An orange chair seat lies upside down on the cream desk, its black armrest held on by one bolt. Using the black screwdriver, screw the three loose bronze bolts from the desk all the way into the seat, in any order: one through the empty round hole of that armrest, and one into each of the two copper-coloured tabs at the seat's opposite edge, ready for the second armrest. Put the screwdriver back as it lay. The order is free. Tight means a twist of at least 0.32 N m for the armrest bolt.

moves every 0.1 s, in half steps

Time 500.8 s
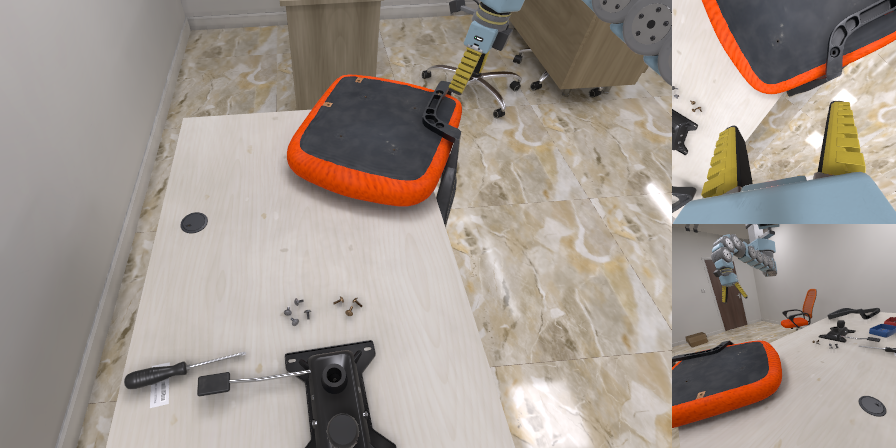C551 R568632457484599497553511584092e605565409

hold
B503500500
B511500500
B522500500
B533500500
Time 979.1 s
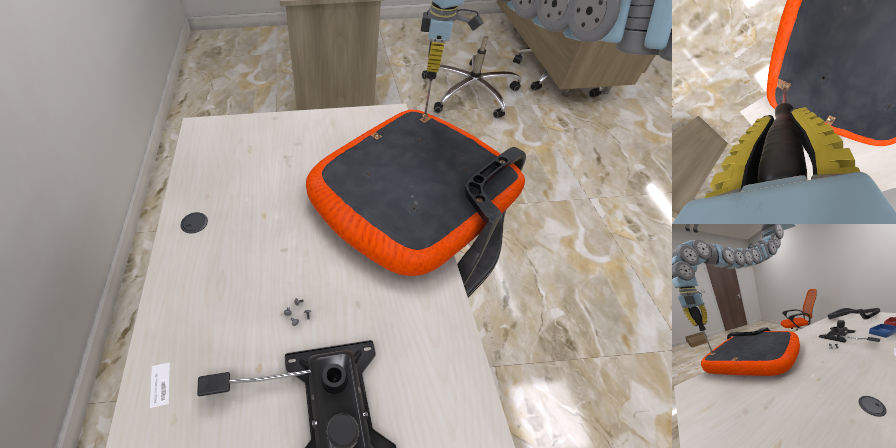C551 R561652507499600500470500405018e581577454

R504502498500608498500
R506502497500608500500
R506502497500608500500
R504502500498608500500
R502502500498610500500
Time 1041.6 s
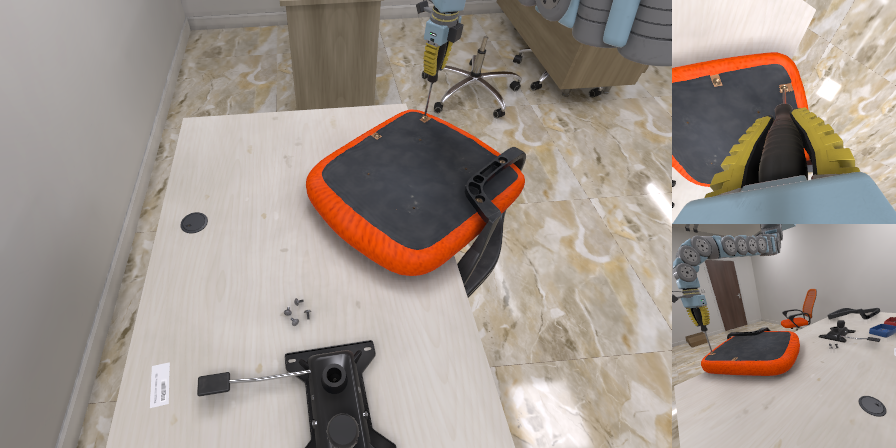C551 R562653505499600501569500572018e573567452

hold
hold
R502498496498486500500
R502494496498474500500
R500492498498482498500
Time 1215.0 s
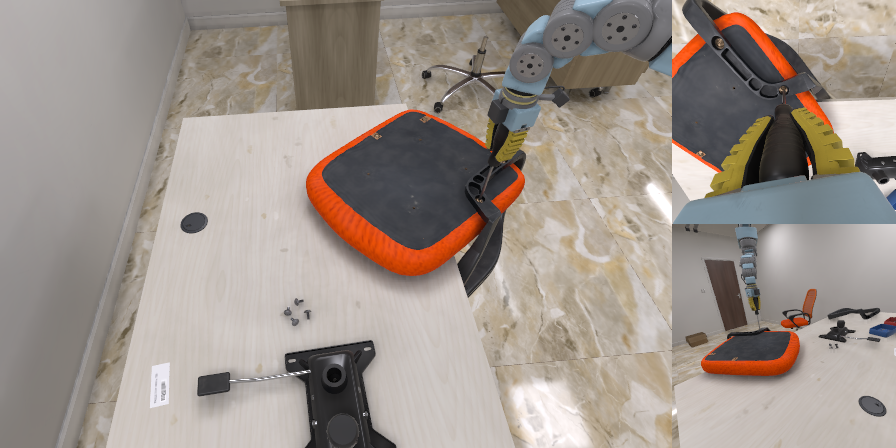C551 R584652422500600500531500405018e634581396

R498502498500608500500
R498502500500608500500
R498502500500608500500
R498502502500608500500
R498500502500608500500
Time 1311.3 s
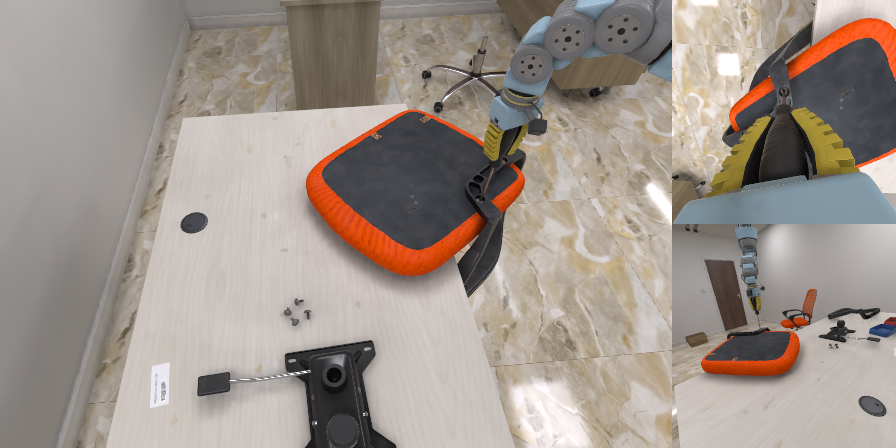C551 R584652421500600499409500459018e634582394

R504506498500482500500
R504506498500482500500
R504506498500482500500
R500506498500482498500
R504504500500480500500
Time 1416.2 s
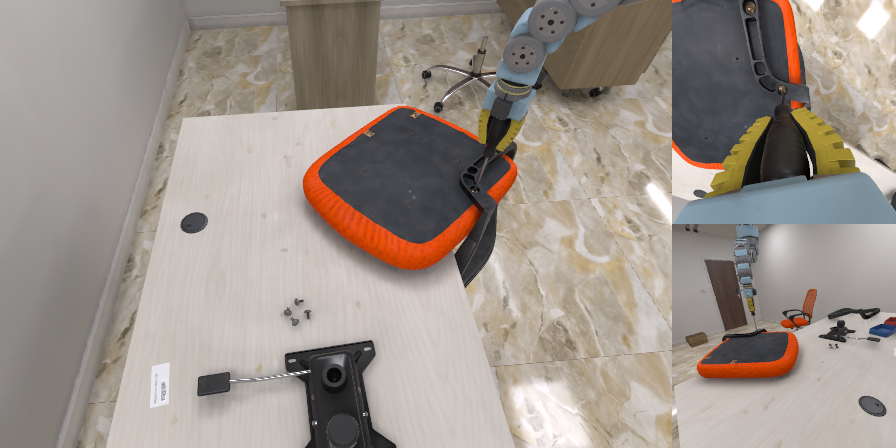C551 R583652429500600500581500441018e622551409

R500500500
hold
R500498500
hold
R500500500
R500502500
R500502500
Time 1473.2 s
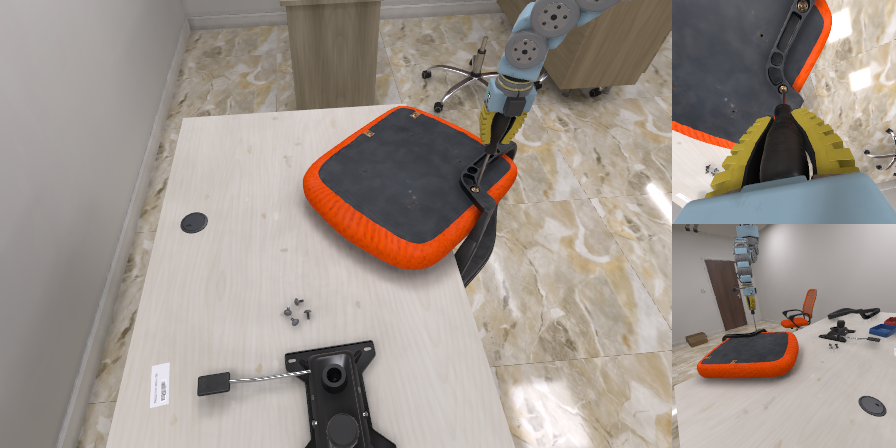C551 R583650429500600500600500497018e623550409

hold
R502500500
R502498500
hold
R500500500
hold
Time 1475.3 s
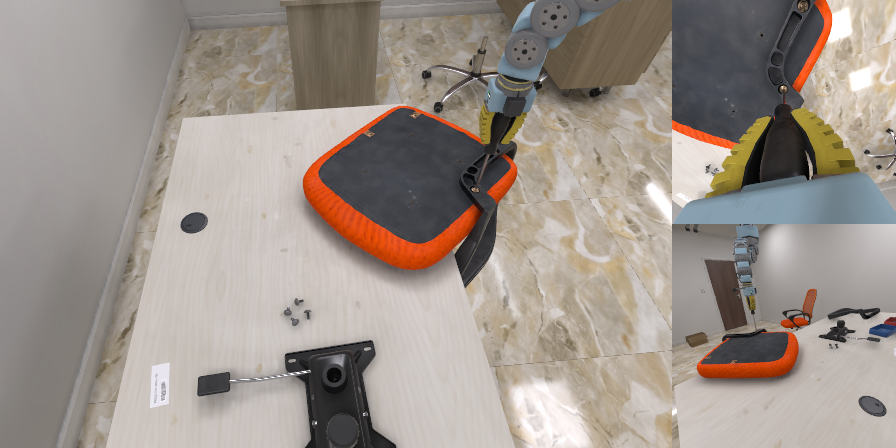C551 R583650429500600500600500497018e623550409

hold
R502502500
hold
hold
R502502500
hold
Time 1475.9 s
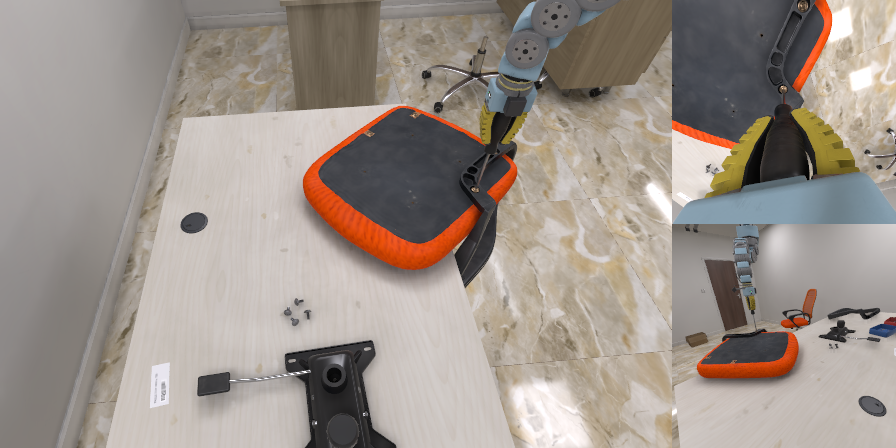C551 R583650429500600500600500497018e623549409

hold
hold
R504502500
hold
hold
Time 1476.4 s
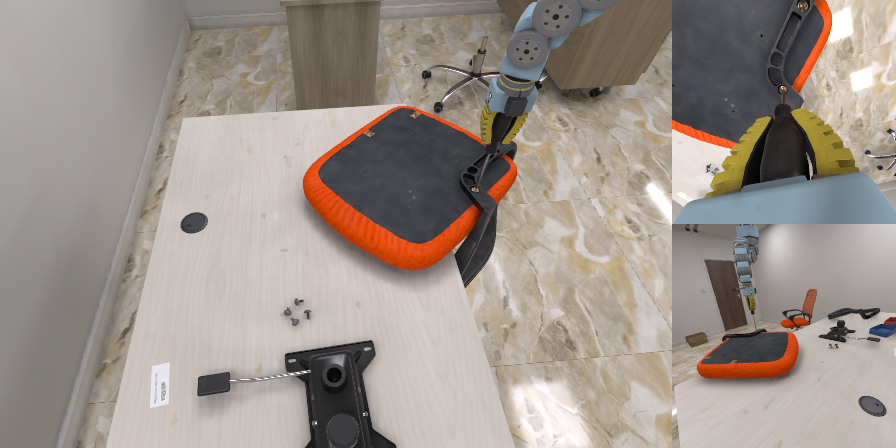C551 R583650429499600500600501497018e624549409

hold
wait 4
R504502500
hold
hold
R504500498
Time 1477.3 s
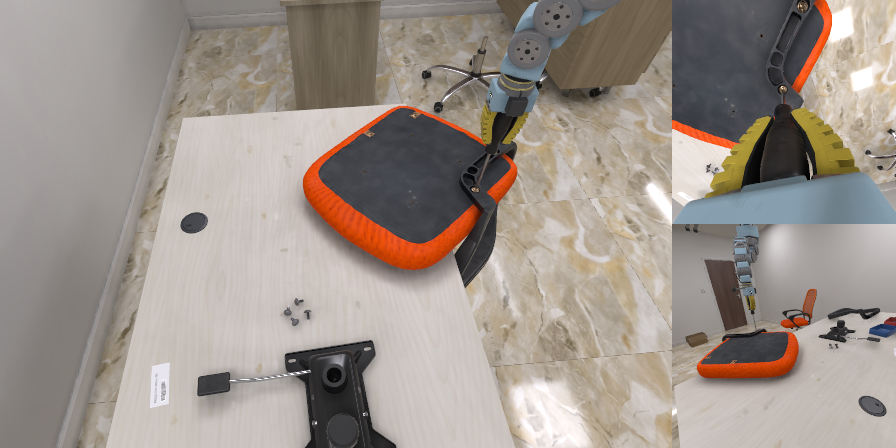C551 R583650429499600500600501497018e624549409

hold
hold
hold
hold
R498502500
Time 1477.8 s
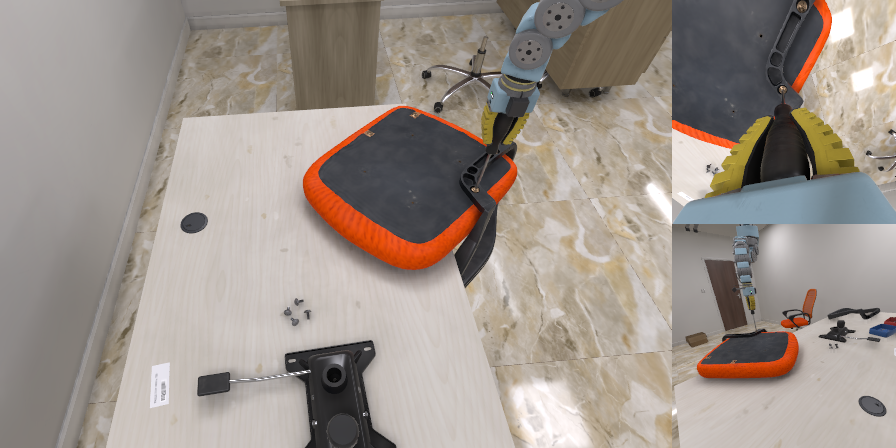C551 R584650429499600501600501497018e624548409

hold
R498502502500484498500
R500502502500476500500
R498502502500512500500
R498502500500548500500
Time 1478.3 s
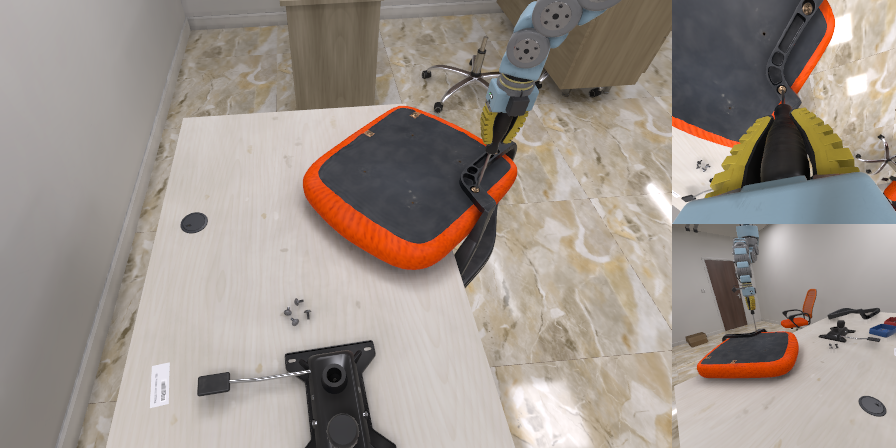C551 R584650430500600500600500505018e624550410

R498502496502524500500
R500502498502486500500
R500502502500482500500
hold
hold
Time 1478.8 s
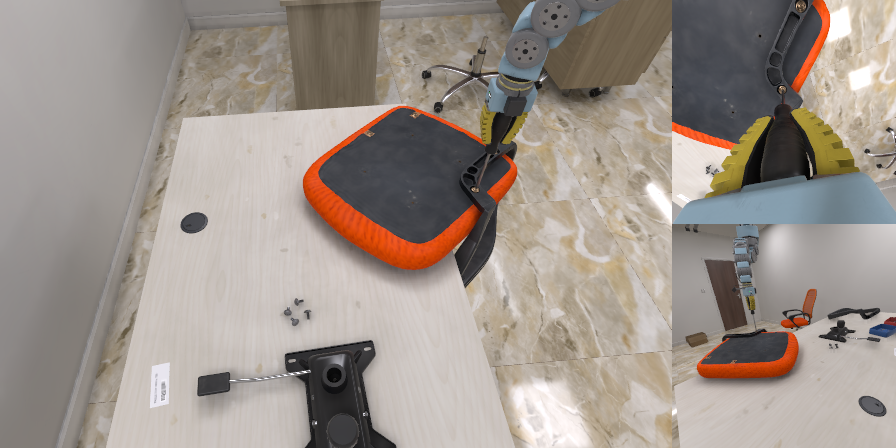C551 R583650430500600500600500496018e624550409

hold
R498500500500496500500
R498498500500494500500
hold
R498498500
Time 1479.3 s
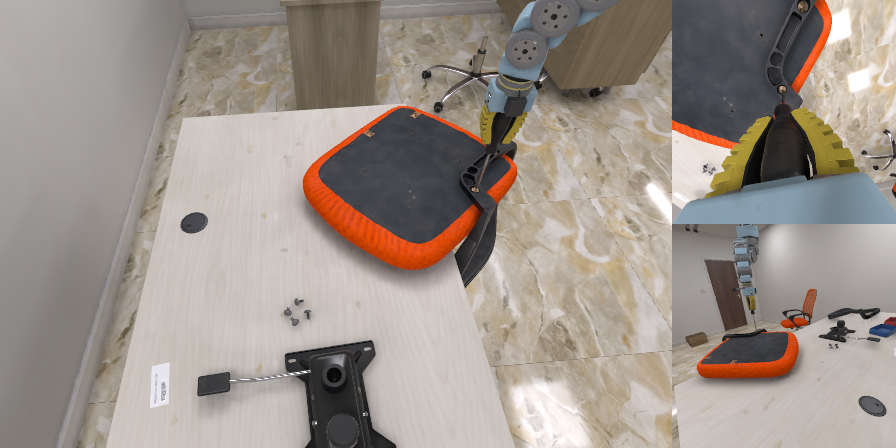C551 R583650429500600500600500499018e624550409

R498500500
hold
hold
R500500500
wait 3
R502498500
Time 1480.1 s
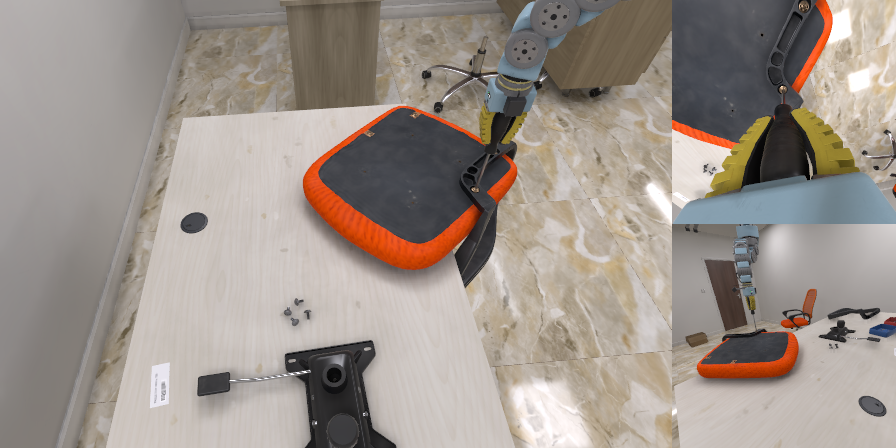C551 R583650429500600500600500499018e624550409

hold
R500500500
hold
R498502500500496500500
R498500500500480500500
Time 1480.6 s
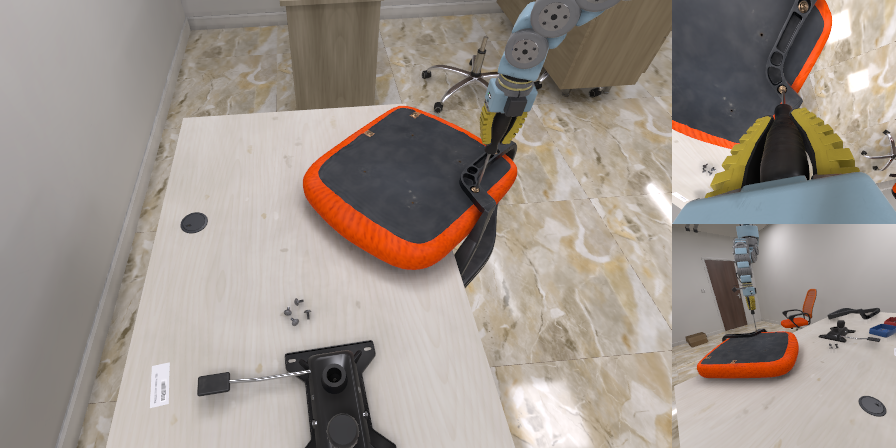C551 R583650429501600500600499500018e624550409

R502500500500472502500
R504500500500514502500
R502500500500556500500
R498500498500530498500
R498500500500484498500
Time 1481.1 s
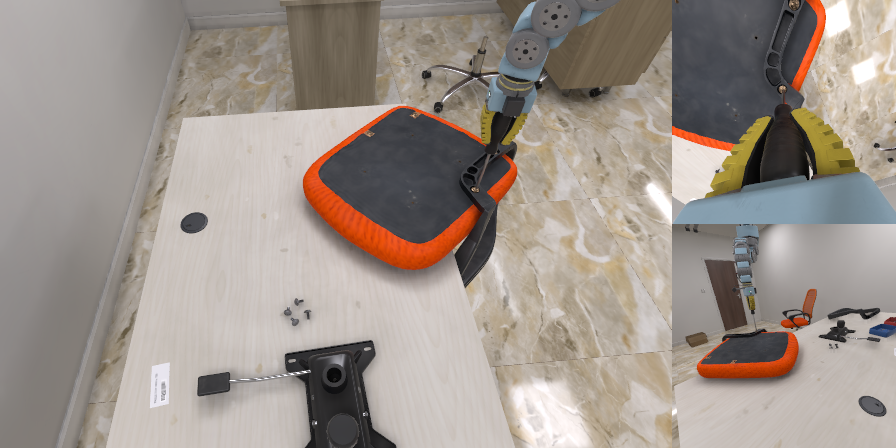C551 R583650429500600500599500489018e623549409

R500500502500478500500e498498498
hold
R500500498500498500500
hold
hold
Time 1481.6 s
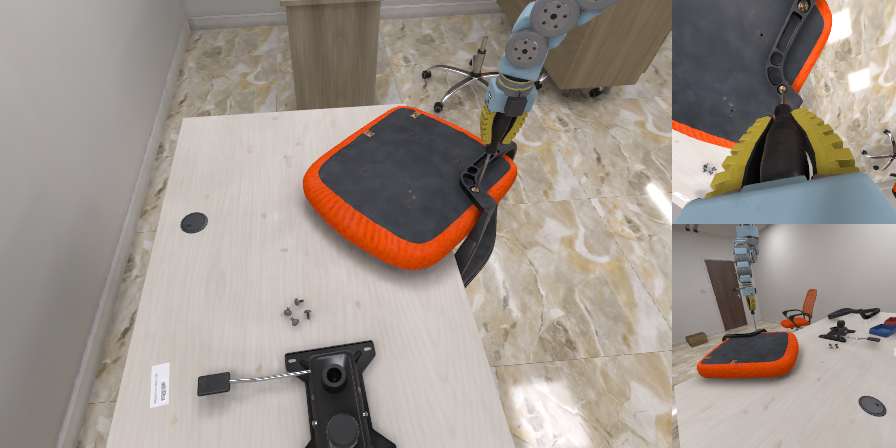C551 R583650429500600500600500499018e623549409

hold
hold
R500502500
hold
hold
hold
R500500500
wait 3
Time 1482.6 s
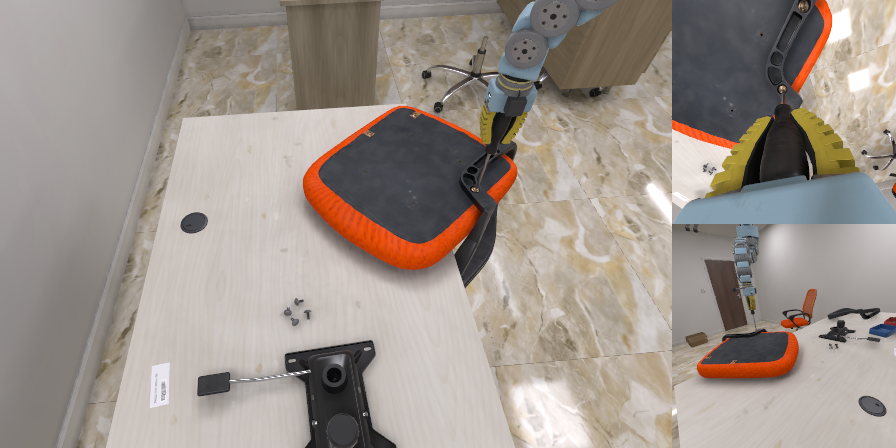C551 R583650429500600500600500499018e623549409

R498502500500496500500
R498502500500480500500
R502502496502472502500
R502502496502514502500
R502502502498556500500
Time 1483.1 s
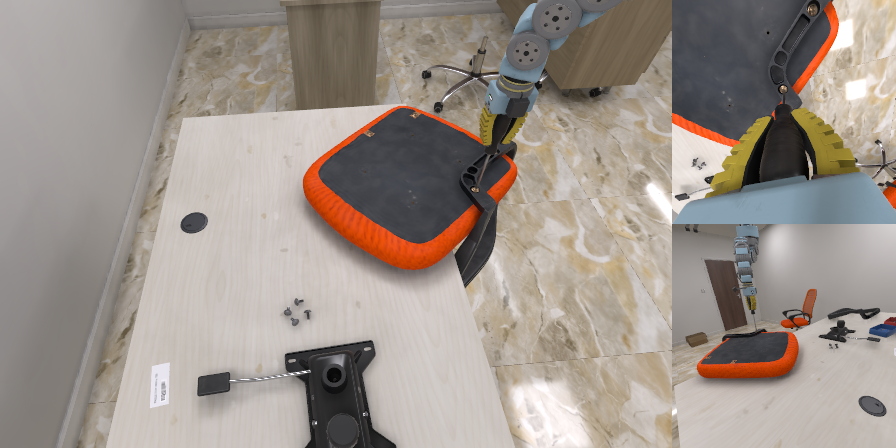C551 R583650429500600501600500503018e623549408

R500502502498530498500
R502502500500484500500
R500502500500478500500
R500502502
hold
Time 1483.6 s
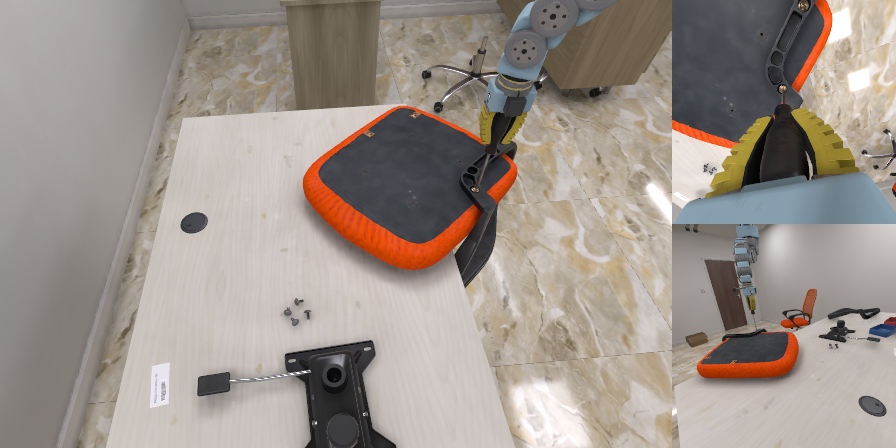C551 R583650429500600500600500498018e623550409

hold
R500500500
hold
hold
R500500502
hold
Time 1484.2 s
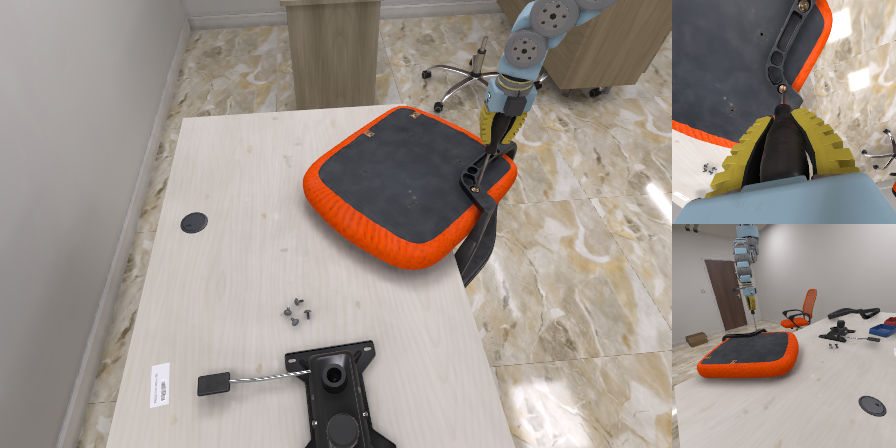C551 R583650429500600499600500499018e623550409

R500502500
hold
R502502500
hold
hold
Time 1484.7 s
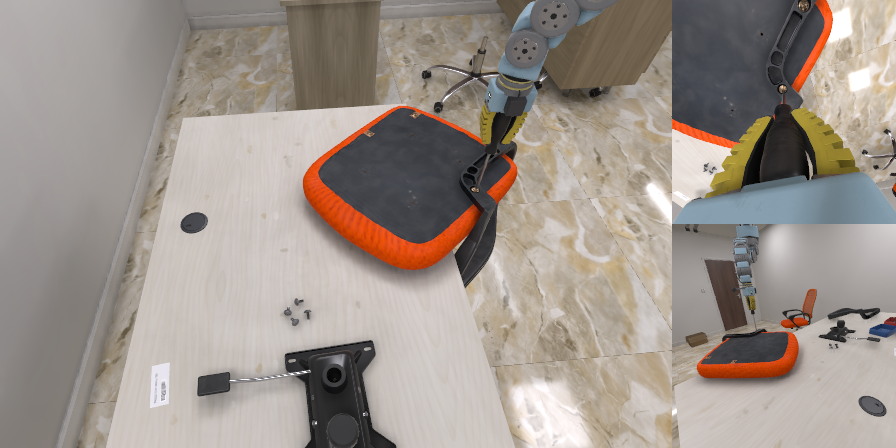C551 R583650429500600499600500499018e623549409

R500500500
hold
hold
R500500502
hold
R500502502
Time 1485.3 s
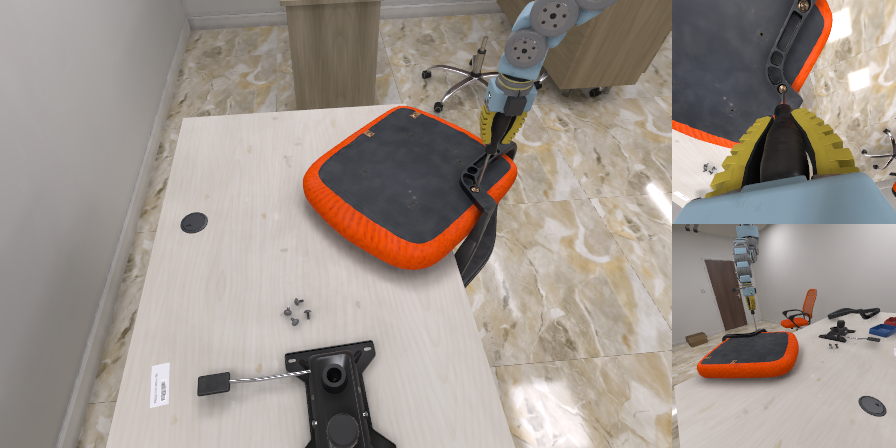C551 R583650429500600499600500499018e623550409

hold
R500502500
hold
hold
R500500500
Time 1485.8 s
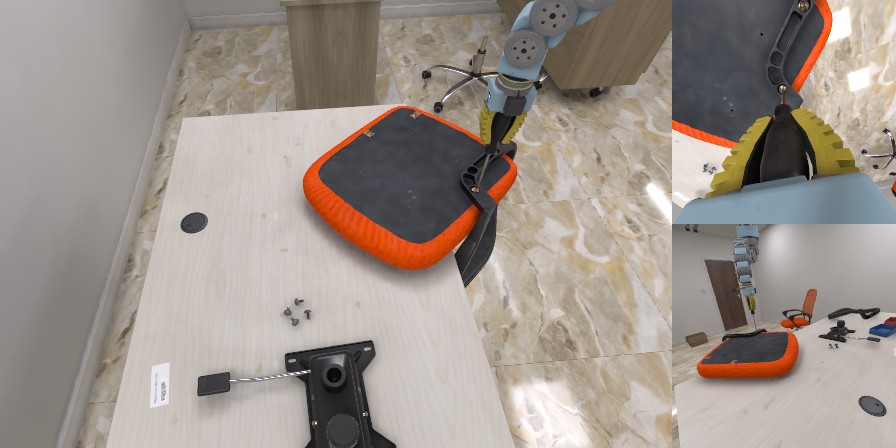C551 R583650430500600499600500499018e623550409

R500498500
hold
hold
R500502500
hold
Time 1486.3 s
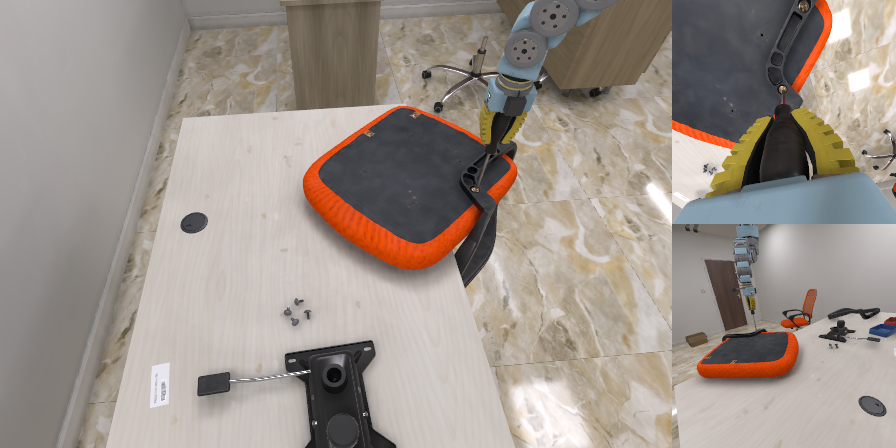C551 R583650430500600500600500499018e623550409

R500502500
hold
hold
R500500498
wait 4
R500502498
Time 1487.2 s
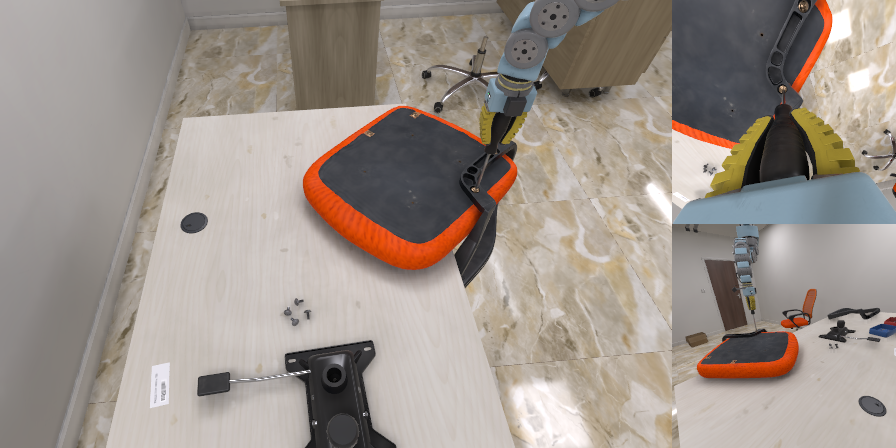C551 R583650429500600500600500499018e623550409

hold
hold
R500500500
R500498498500498500500
R498496500500488500500
R498496502500480500500
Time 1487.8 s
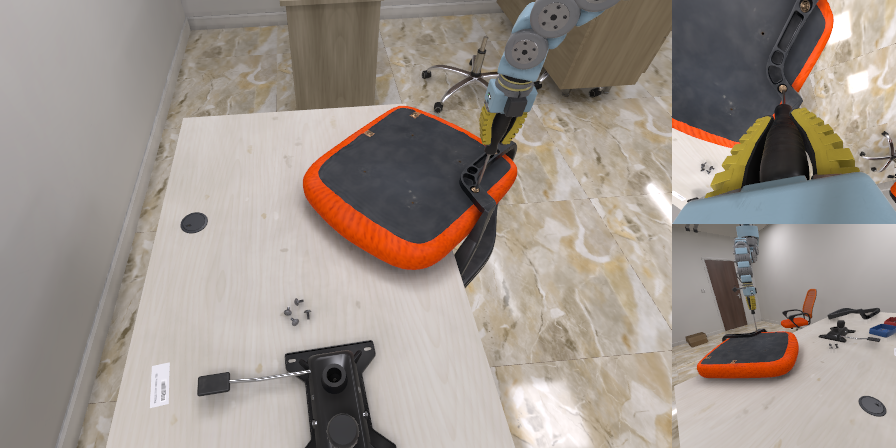C551 R583649429501600500600499503018e623549409

R502500502500486502500
hold
hold
hold
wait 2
R500500502
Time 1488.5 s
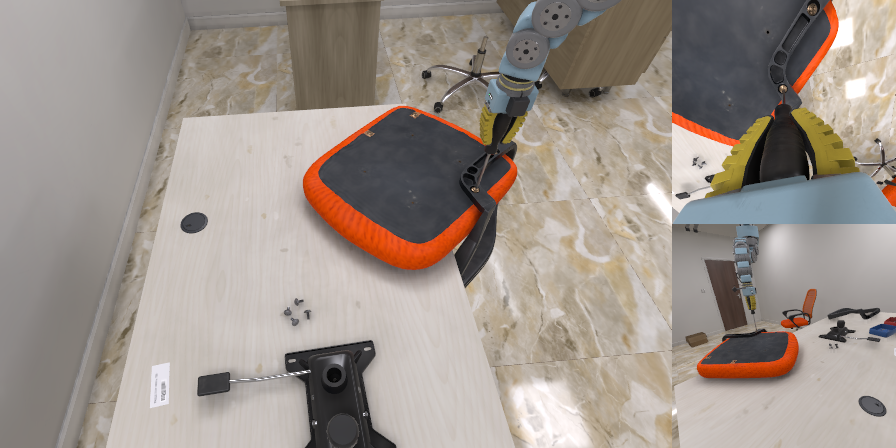C551 R583650429500600500600500509018e623549409

R500502502
R500502502
R500502500
hold
hold
R500500500
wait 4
R500502500
hold
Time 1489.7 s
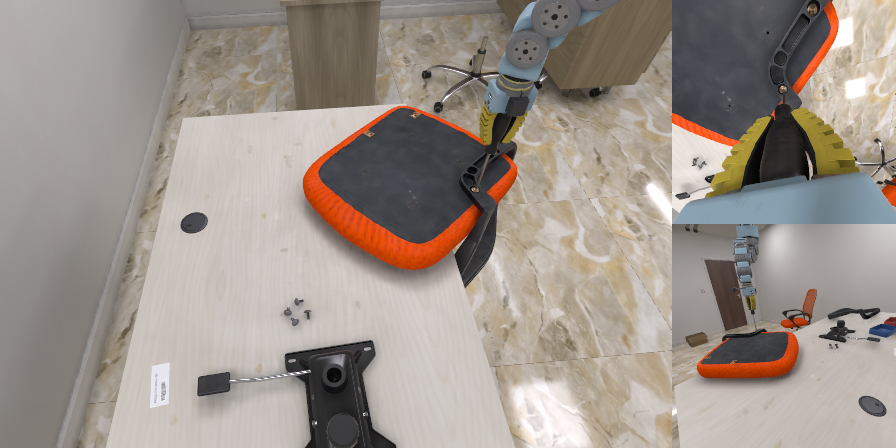C551 R583650429500600500600500509018e624549409

hold
R500500500
R500498500
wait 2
R500502500
hold
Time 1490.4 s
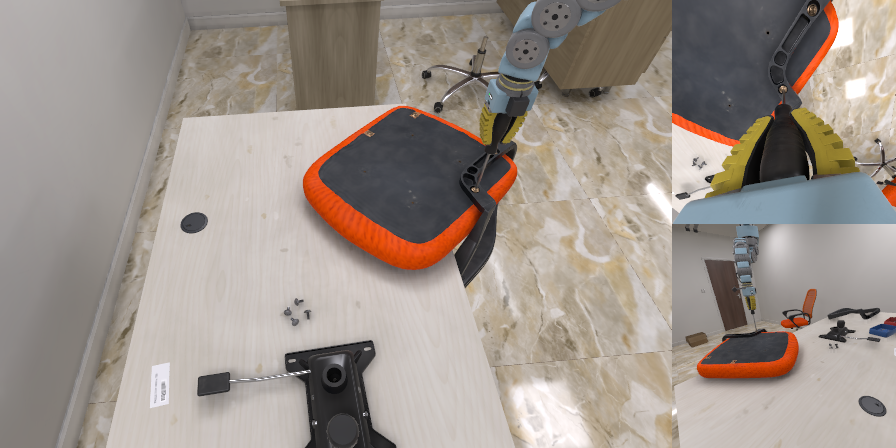C551 R583650429500600500600500509018e623549409

hold
R500500500
R500498500
hold
hold
R500502500
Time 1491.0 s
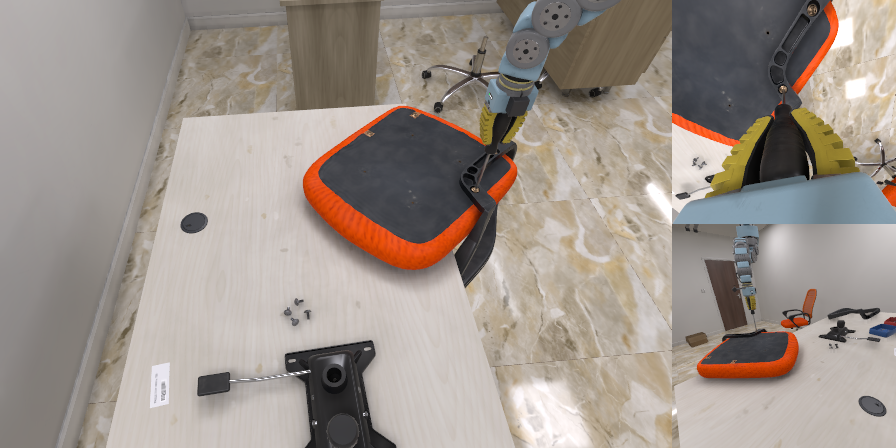C551 R583650429500600500600500509018e623549409

hold
R500502500
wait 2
R500502502
hold
R500502502
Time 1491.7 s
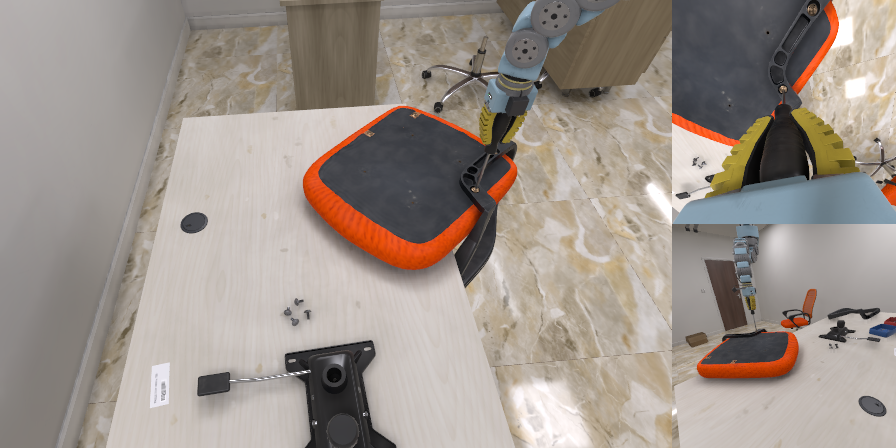C551 R583650430500600500600500509018e624550409

hold
R500502502
hold
hold
R500502502
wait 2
R502502504
R500498504
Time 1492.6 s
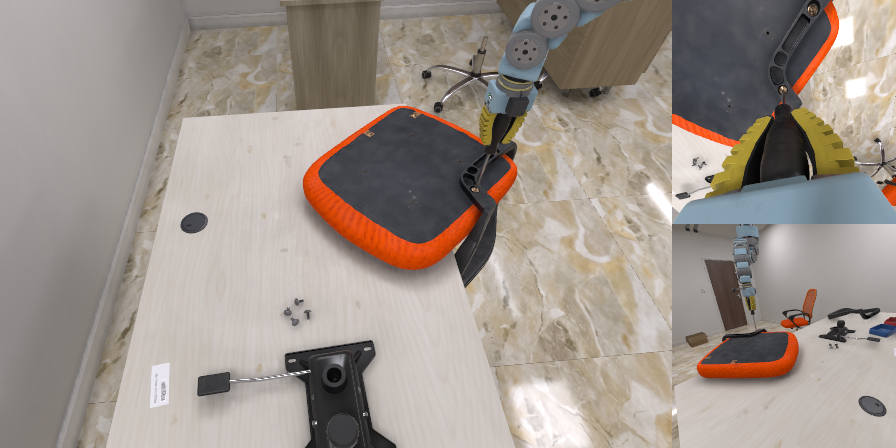C551 R583650430500600500600501509018e624550410

hold
hold
hold
R500502502
R500504502502508500500
R500502500502548500500
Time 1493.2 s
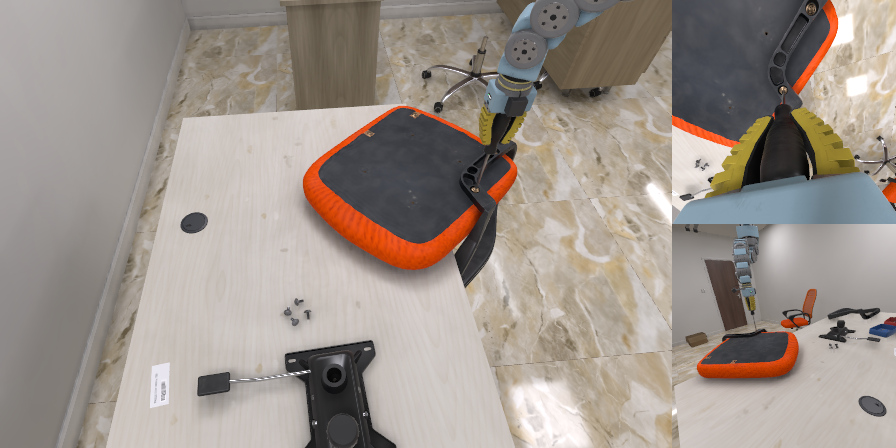C551 R583651430500600499600500501018e624551410

R498502498502592498500
R496502498502610498500
R498502498502612500500
R502502498502614502500
R502502498502614502500
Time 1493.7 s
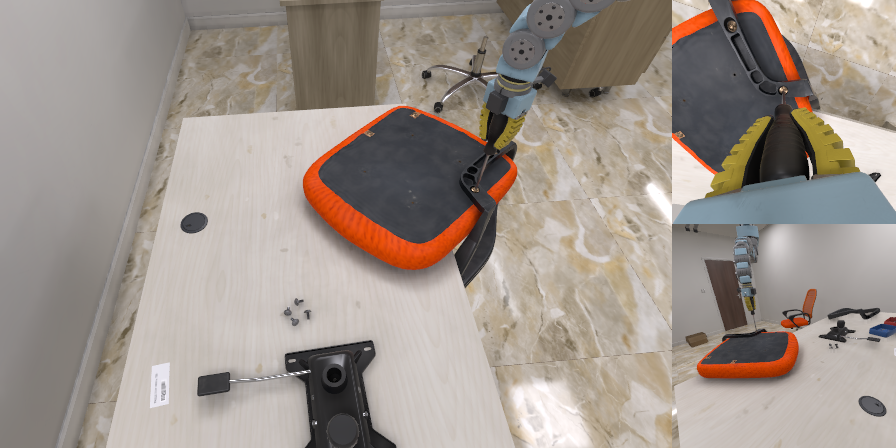C551 R583651430500600499550499414018e621549407

R498502496502614500500
R498502496502614500500
R496502496502614500500
R498502500500614502500
R498502500500614502500
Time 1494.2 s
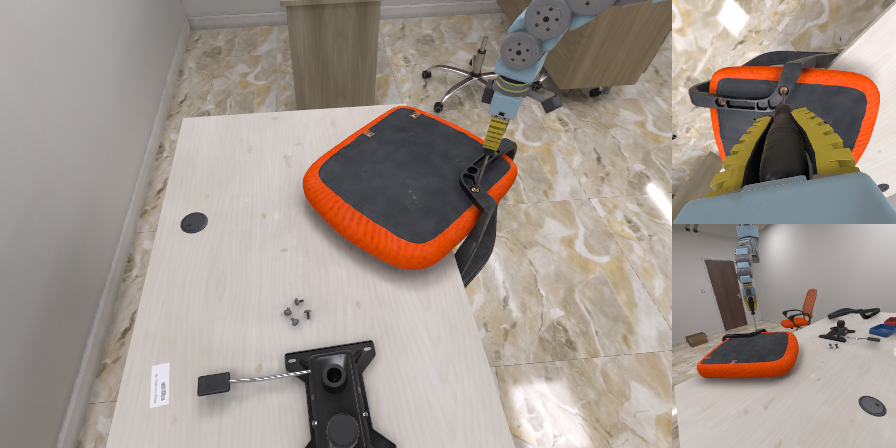C551 R582651429500600500446500416018e619551403

R498502498502614502500
R496502500502614500500
R498502500502614502500
R498502502502612502500
R498502504500610500500
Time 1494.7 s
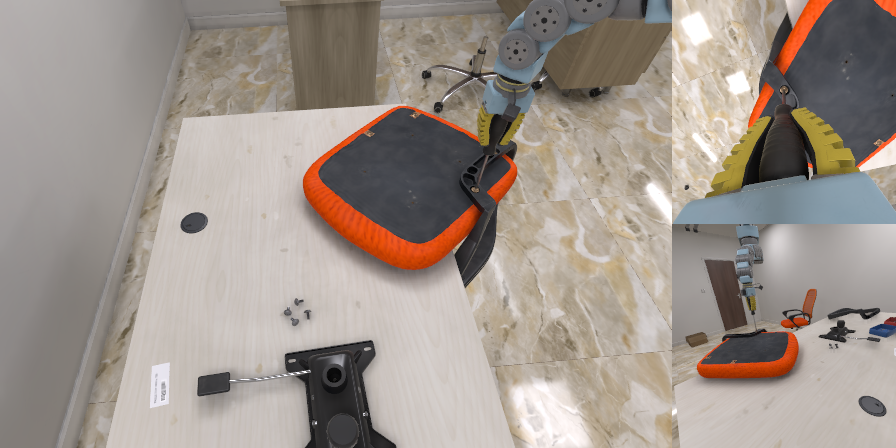C551 R582651429501600500400501498018e620557397

R500502502502608502500
R502502502502608502500
R498502498502608500500
R498502502500608500500
R500502502500610500500
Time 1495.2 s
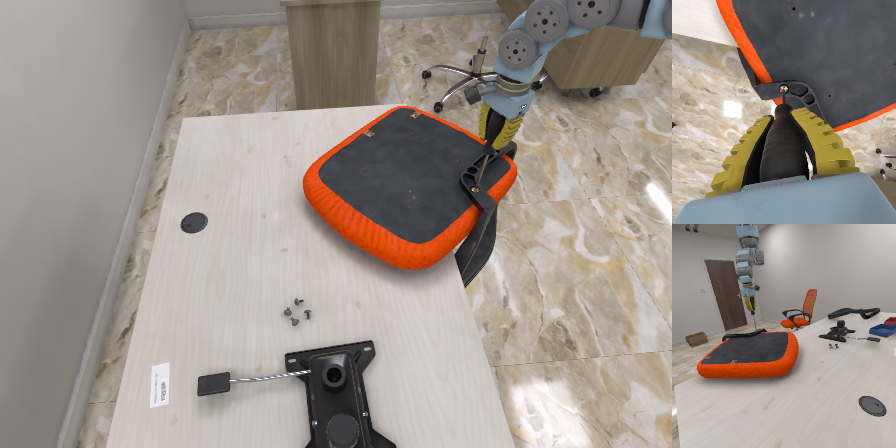C551 R582651430501600500458501591018e621563395

R502502502500610502500
R502502500502578502500
R500502500502534500500
R498502500
hold
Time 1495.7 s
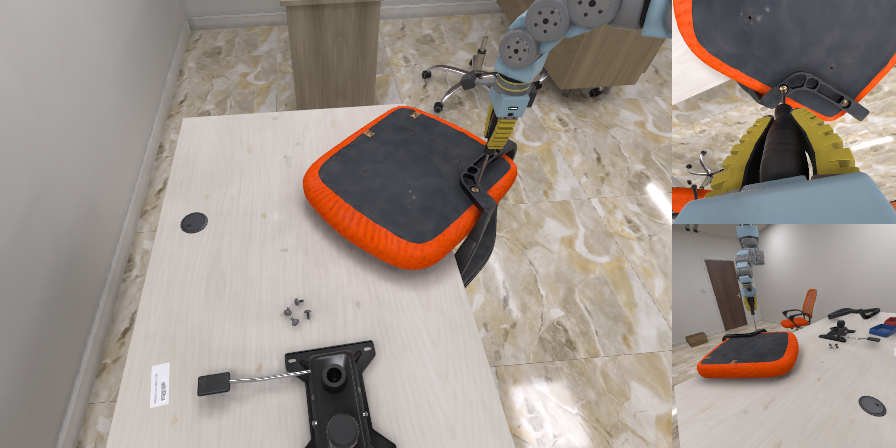C551 R582651430500600500503500600018e621563395

hold
R498500500502492500500
R498494500502478500500
R498492502500478500500
R498490502500490500500
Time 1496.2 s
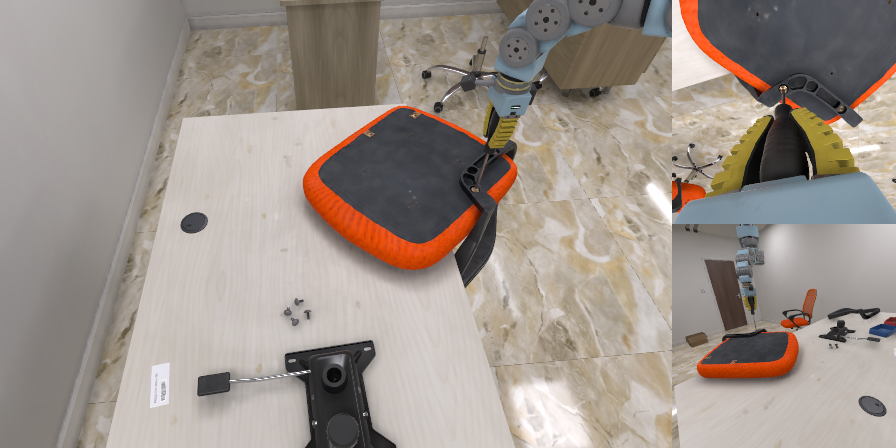C551 R582650430501600500491500600018e621562395

R500494502500470500500
R500496498500428500500
R500498500500402500500
R500500496500394500500
R502500498500394500500
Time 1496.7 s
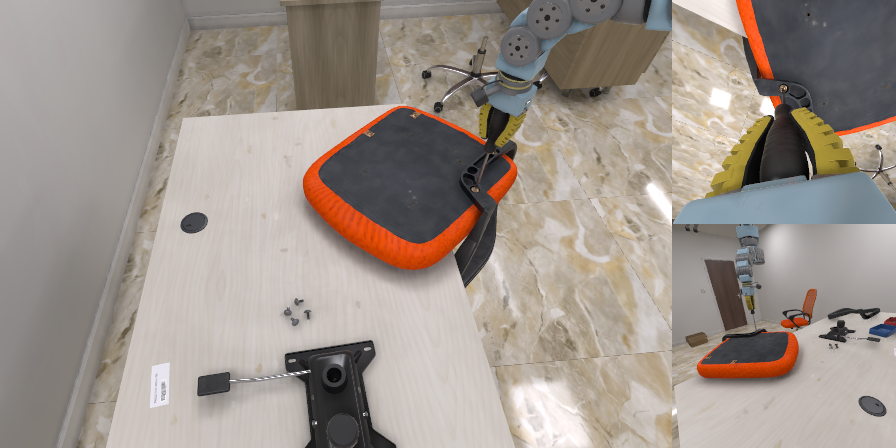C551 R582649430500600500424500565018e621560395

R502500498500394500500
R502498500500394500500
R500498500500392498500
R498498500500390498500
R502500502498390500500
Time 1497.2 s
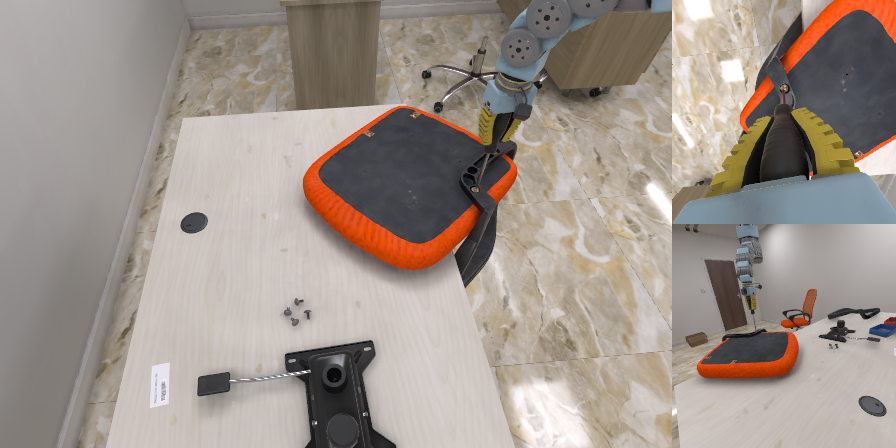C551 R582649430500600501403501477018e619553398

R502498500498390500500
R498494502498390500500
R498498498498390498500
R502500500500390500500
R500500500498390500500
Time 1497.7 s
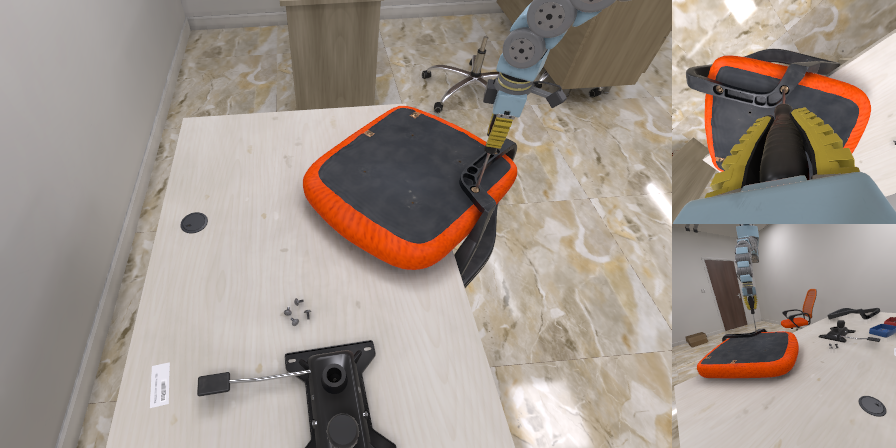C551 R583649429500600501484501401018e619548404

R502498500498388500500
R500498502498390502500
R500498498500390500500
R498500500500390500500
R498500502498390500500
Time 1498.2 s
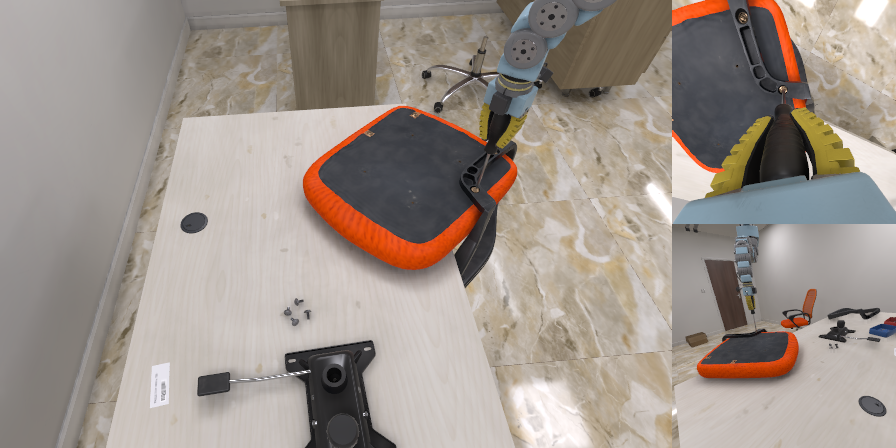C551 R583649429501600500579500438018e620547407

R500500504498390500500
R500500498500390500500
R500502496500408500500
R500502500498450500500
hold
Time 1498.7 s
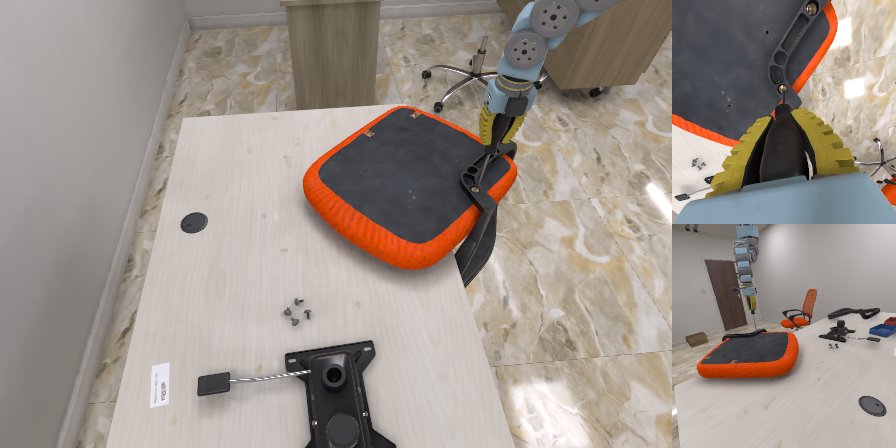C551 R583650429501600500600499509018e623550409

hold
hold
hold
R500502502
hold
R500504500
